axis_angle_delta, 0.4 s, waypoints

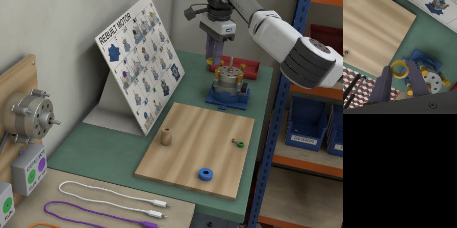R 693 -36 181, 0 0 -100, 60 -80 0, 28. Camera 635 1193 737, 11 -84 -53, -98 -18 8

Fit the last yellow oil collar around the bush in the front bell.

position: -5.4 -10.7 -0.9; rotation: -0.84 0.54 0.07 0.3; gripper: 2.5
